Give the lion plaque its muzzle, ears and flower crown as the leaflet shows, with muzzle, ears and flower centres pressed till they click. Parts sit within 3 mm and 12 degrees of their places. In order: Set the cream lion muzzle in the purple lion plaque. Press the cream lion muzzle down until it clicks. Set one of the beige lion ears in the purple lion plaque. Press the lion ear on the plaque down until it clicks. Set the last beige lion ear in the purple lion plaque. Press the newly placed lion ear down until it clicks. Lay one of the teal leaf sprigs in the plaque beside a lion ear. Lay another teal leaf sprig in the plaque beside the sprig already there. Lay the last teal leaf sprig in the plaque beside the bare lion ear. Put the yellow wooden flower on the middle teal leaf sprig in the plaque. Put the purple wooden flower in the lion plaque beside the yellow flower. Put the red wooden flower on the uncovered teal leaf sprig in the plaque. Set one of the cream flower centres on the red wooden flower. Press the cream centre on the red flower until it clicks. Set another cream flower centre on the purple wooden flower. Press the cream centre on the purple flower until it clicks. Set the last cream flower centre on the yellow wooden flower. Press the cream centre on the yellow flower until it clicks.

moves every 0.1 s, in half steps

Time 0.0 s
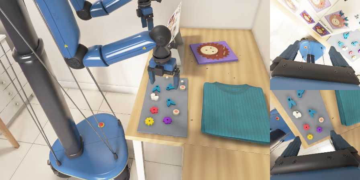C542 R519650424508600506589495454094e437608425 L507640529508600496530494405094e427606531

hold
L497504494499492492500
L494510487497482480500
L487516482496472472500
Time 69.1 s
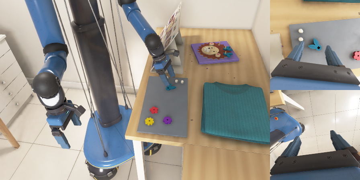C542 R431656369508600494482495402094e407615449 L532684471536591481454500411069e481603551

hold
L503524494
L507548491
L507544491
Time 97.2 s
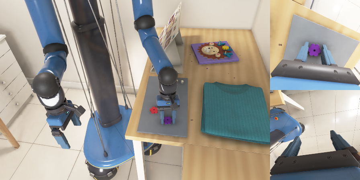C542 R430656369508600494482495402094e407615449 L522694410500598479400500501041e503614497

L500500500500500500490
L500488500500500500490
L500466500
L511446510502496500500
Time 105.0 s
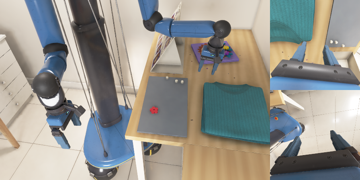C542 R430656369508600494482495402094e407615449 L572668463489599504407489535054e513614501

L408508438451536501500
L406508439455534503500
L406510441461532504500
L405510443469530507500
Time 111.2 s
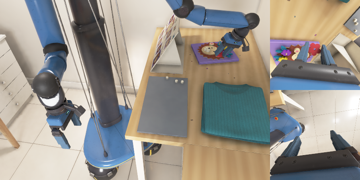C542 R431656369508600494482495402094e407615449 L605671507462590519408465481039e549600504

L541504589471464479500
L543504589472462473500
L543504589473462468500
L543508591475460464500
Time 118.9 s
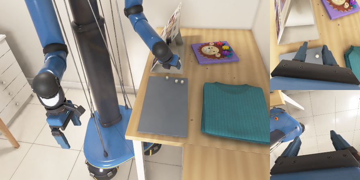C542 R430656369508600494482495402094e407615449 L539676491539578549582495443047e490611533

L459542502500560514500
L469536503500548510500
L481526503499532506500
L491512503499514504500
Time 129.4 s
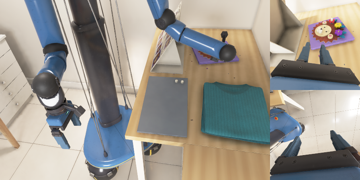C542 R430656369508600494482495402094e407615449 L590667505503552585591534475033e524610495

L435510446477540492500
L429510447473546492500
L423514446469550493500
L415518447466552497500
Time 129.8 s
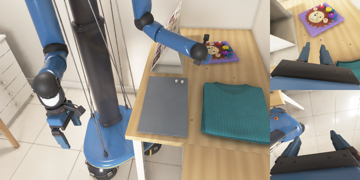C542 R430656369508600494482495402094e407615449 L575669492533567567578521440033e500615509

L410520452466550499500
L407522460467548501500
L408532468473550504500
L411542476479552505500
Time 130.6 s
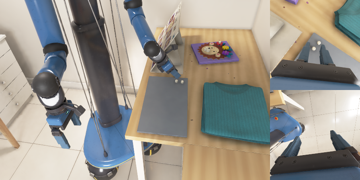C542 R430656370508600494482495402094e407615449 L543683481558581513522500403033e489607545

hold
hold
L506526503
L512550504
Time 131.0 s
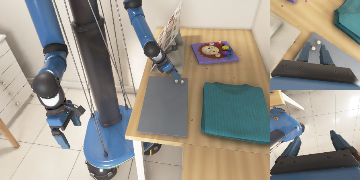C542 R430656369508600494482495402094e407615449 L543686481557581513522500402033e489607545

L512544502
L508528501
L504514501
hold
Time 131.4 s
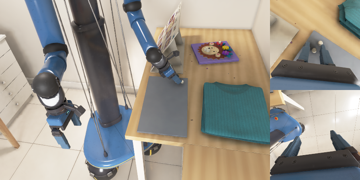C542 R431656369508600494482495402094e407615449 L545693482557581513522500402033e488609541

hold
L500498502500500500467
hold
L500500500
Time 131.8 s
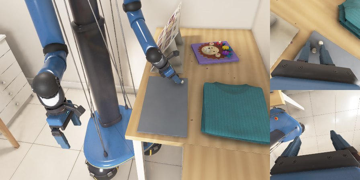C542 R430656369508600494482495402094e407615449 L545693482557581513522500402025e488608542

hold
hold
hold
L500496500
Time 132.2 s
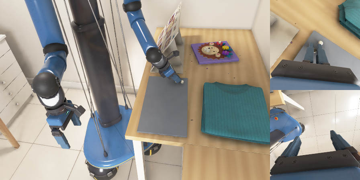C542 R430656369508600494482495402094e407615449 L545692482557581513522500402014e488609541

L500476500
L504454501500498500500
L523440506500484498500
L547432513503468496500
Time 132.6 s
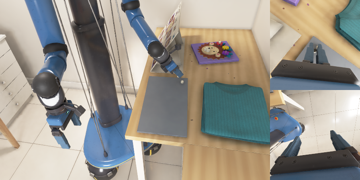C542 R430656370508600494482495402094e407615449 L549682483556581517530499405014e486608542

L570434521507462493500
L587444525512462488500
L599458529518460487500
L602470532522458489500
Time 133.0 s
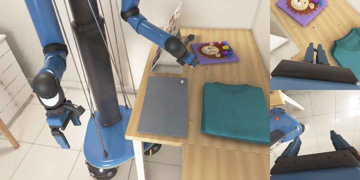C542 R430656369508600494482495402094e407615449 L568671489553574542557505418014e485612527

L602478534525454496500
L598482535526450502500
L592486536525448506500
L585490537523448510500
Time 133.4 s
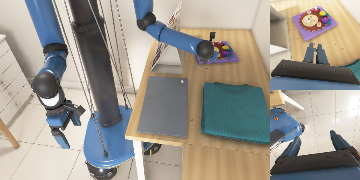C542 R430656369508600494482495402094e407615449 L589668497530564571583520447014e505615505

L579490538519454511500
L575492542515460508500
L575496554505464505500
L575498566494468501500
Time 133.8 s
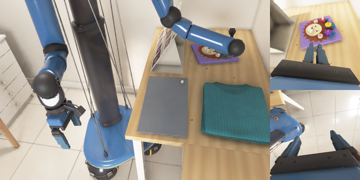C542 R431656369508600494482495402094e407615449 L606667508503559581593528476014e533607493

L570506575481472493500
L565516581470478483500
L556528583469488479500
L550536582471496477500
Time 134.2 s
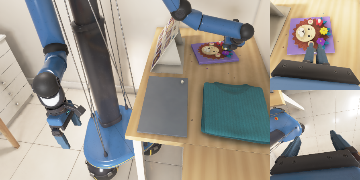C542 R431656369508600494482495402094e407615449 L620671526499574567598513486014e545602500

L541544577475502476500
L530548567483506479500
L514540541492506489500
L504526511497504495500
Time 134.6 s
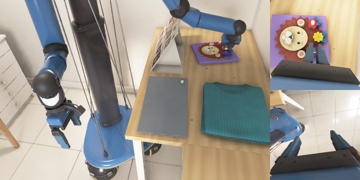C542 R430656370508600494482495402094e407615449 L625680538510581558599501483014e545602507

L500514498
hold
hold
hold
hold
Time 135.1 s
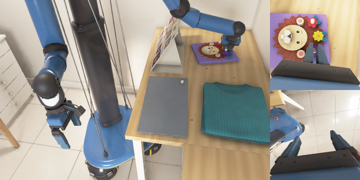C542 R430656369508600494482495402094e407615449 L625681537510581558598500482014e545602507

hold
hold
L502504500
L502512500
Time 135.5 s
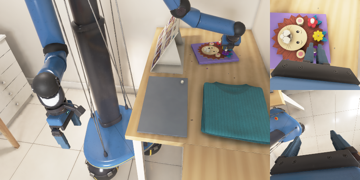C542 R430656369508600494482495402094e407615449 L625682537510581558598500482014e546602507

L502518500
L500520500
L500514500
hold
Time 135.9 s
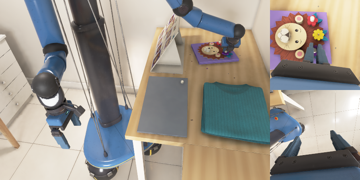C542 R430656369508599494482495402094e407615449 L625685537511580558598500482014e549600507

hold
hold
L500508500498500502511
hold
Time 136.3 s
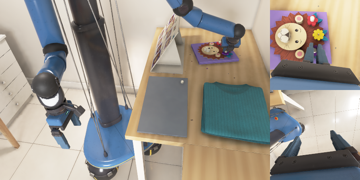C542 R430656369508600494482495402094e407615449 L625685537510581558598500482014e549600507

hold
L500504502500500500500
L502496500
L498480502
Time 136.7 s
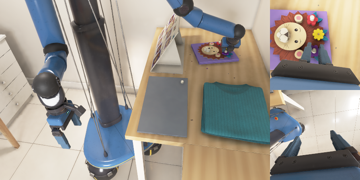C542 R431656369508600494482495402094e407615449 L626685537510581558598500482025e549600507

L492464501
L479474503
L473494504
L481512503
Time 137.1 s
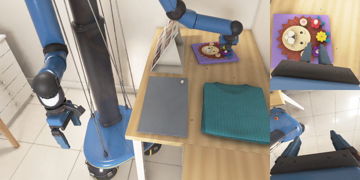C542 R430656369508600494482495402094e407615449 L621681538510581558598500482025e541605508

L494524501
L500528500
L500532500
L500532500
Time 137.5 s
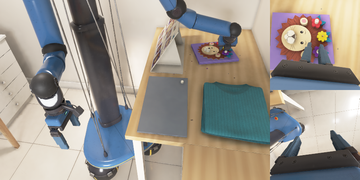C542 R429657369508599494482496402094e407614449 L621683538512580559598498483024e543604508

hold
L500532502
hold
hold
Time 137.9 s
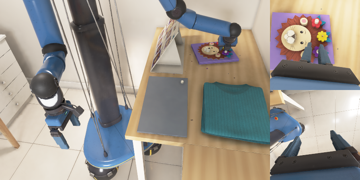C542 R429657369508599494482496402094e407615449 L621683538512580559598498483024e542604507

L500502500497500506509
L499472496
L491450476505496509500
L475444450512492512500
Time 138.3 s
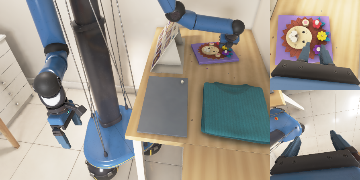C542 R431656370507600494482495402094e407615449 L620676534506579561599504485033e539606507

L464444430520492517500
L457450423523498522500
L451464420527508524500
L447480421527516524500
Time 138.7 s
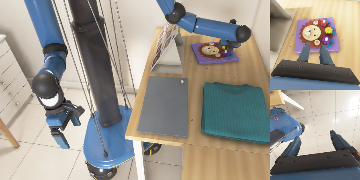C542 R430656369508600494482495402094e407615449 L610666517497567574596522484033e539605498

L441492424519522521500
L434498427512526516500
L429502435499530508500
L426506440488532500500
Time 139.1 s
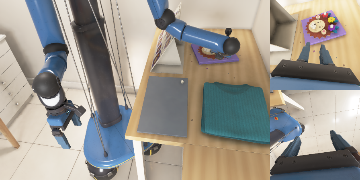C542 R431656369508600494482495402094e407615449 L596666501507564577589531466033e526610495

L425512448480536497500
L426516454476542496500
L423520458472548496500
L417522457470550496500
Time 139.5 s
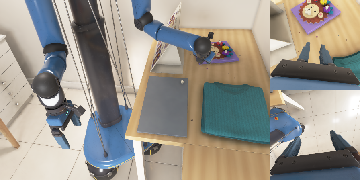C542 R430656369508600494482495402094e407615449 L578670491532576556572519434033e502615507

L413522459470548498500
L411524458470548499500
L411532460475548502500
L416542465481548503500
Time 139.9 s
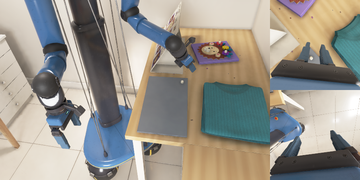C542 R430656369508600494482495402094e407615449 L559676482548584526543504410033e485612527

L435546472488546502500
L454542481494538499500
L475526490498522500500
hold
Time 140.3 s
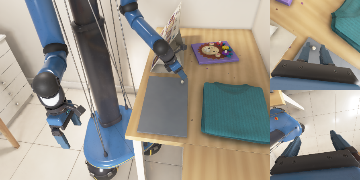C542 R431656369508600494482495402094e407615449 L551683479552585512522500402033e483609538

L498502500
hold
L500504500
L506526503
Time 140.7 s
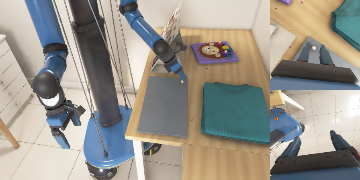C542 R430656369508600494482495402094e407615449 L551684479552585512522500402033e483609538

L510548503
L510544503
L506528501
L502514500
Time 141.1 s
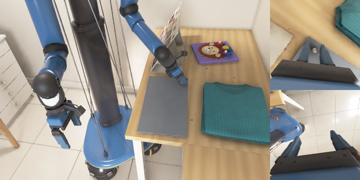C542 R431656369508600494482495402094e407615449 L552693479552585512522500402033e484610535

hold
hold
L500500500500500500467
L500500500
hold
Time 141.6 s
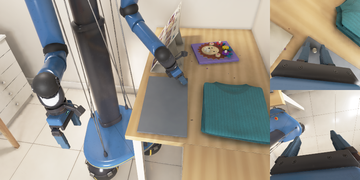C542 R430656369508600494482495402094e407615449 L553693479552585512522500402033e484610534

hold
hold
hold
L500496500
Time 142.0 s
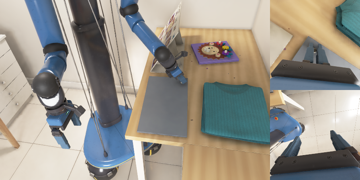C542 R430656369508600494482495402094e407615449 L553693479552585512522500402014e484610534

L500476500
L504454503500498500500
L523440508500482502500
L544434515502466502500
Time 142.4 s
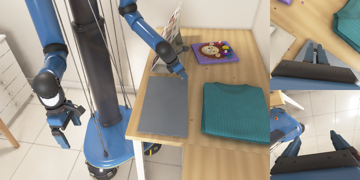C542 R430656369508600494482495402094e407615449 L555684480550585514528500404014e482610535

L563436524512458504500
L578442532522454503500
L588456535529454506500
L591468540537456510500
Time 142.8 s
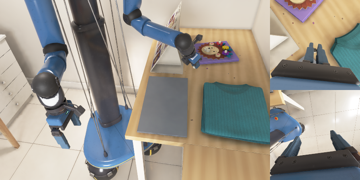C542 R430656369508600494482495402094e407615449 L570672487538583541557513419014e491614518

L589476542539456512500
L585478541538456514500
L579480542534460513500
L574484544528464512500
